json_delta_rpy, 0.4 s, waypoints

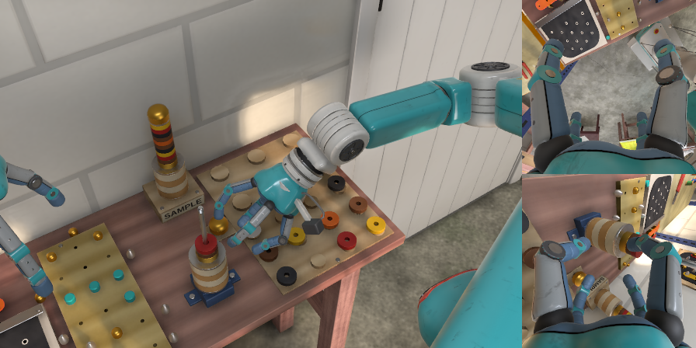R 468 -51 104, 35 66 -67, 84 8 53, 63, tips 0 -39 123, 38 0 123, 0 38 123, -39 0 123. L 508 249 374, 0 0 -100, 0 -100 0, 126, tips 0 73 123, 73 0 123, 0 -73 123, -73 0 123. Camera 109 336 819, 42 -52 -74, -79 -61 -2

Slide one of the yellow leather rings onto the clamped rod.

{"right": {"position": {"x": -40.4, "y": -107.8, "z": -51.8}, "rotation": {"roll": 0.1, "pitch": 0.1, "yaw": -17.7}, "index": {"index_x": 0.4, "index_y": 0.0, "index_z": 0.0}, "middle": {"middle_x": 0.0, "middle_y": 0.4, "middle_z": 0.0}, "ring": {"ring_x": 0.2, "ring_y": 0.0, "ring_z": 0.0}}, "left": {"position": {"x": -0.3, "y": 0.2, "z": 0.1}}}
